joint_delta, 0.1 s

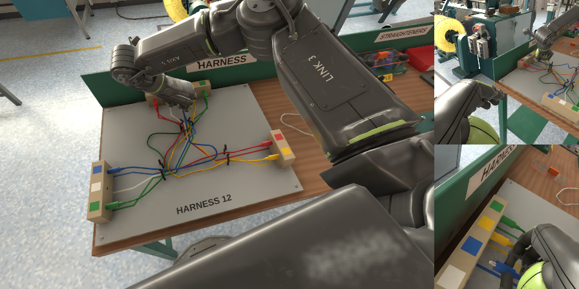R joints 101 5 -118 74 -91 97 -13, 539 -93 37, 20 3 -98, -13 -99 -6, 0, tips 17 36 105, 19 57 108, 7 45 62, -10 42 56, -22 41 51. L joints -34 109 31 61 160 -96 -42, 395 457 258, -34 -51 -79, -77 64 -8, 96, tips 15 12 123, 21 -106 124, 4 -106 125, -13 -107 122, -28 -104 102. Torso joints 411. Base. Head -23 57. Camera 88 -24 487, 50 -22 -84, -39 -92 0

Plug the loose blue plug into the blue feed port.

R497497501489505504491500t503521487i505478484m500499501r500500500l501499501 L500500500500500500500500 B500500500 E500500
